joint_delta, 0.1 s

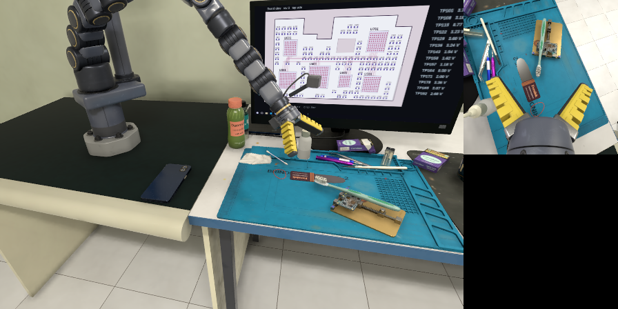R joints -8 21 -20 19 -85 4 -57, 559 249 108, 70 10 -71, 16 -99 1, 88. Camera 852 -226 395, -66 56 -50, 67 74 -5

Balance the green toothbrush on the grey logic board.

R395492592513505499401499
